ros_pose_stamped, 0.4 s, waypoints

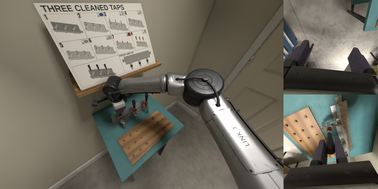R 586 -11 994, 6 1 -100, 98 18 6, 21. L 356 353 1175, 0 0 -100, 0 -100 0, 94. Base. Head -19 44. Camera 238 -26 1425, 68 -23 -69, -32 -95 0
right_pose: {position: {x: 0.5865, y: -0.0111, z: 0.9943}, orientation: {x: 0.638, y: 0.769, z: 0.025, w: 0.020}}
right_gripper: {position: 0.0208}
left_pose: {position: {x: 0.3563, y: 0.3532, z: 1.1749}, orientation: {x: -1.000, y: -0.001, z: 0.000, w: 0.000}}
left_gripper: {position: 0.0940}
base: {forward: 0.0000, left: 0.0000, turn_left: 0.000}
head: {pan: -0.329, tilt: 0.767}

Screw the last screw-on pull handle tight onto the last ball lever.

right_pose: {position: {x: 0.5869, y: -0.0112, z: 0.9947}, orientation: {x: 0.780, y: 0.625, z: 0.032, w: 0.013}}
right_gripper: {position: 0.0000}
left_pose: {position: {x: 0.3555, y: 0.3536, z: 1.1752}, orientation: {x: -1.000, y: -0.001, z: 0.000, w: 0.000}}
base: {forward: 0.0000, left: 0.0001, turn_left: 0.000}
